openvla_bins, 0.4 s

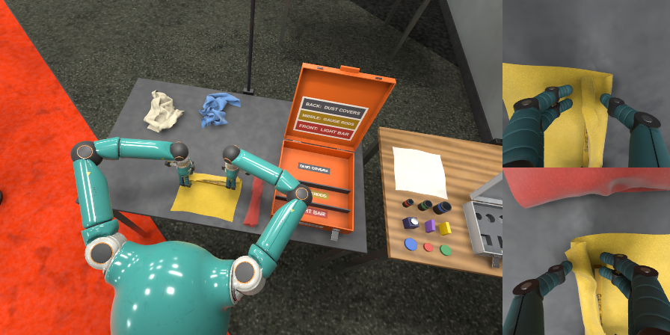R -84 59 1198, -4 47 88, -18 87 -46, 39, tips 0 -29 146, 12 28 147, -12 26 146. L -286 47 1193, -4 46 89, 18 -87 46, 40, tips 0 29 145, 12 -28 146, -12 -28 147. Base. Camera 1124, 5 -46 -89

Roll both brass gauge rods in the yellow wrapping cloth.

126 139 122 128 128 128 82 128 128 128 128 128 128 128 128 128 127 133 126 128 128 128 80 128 128 128 128 128 128 128 128 128 128 128 128
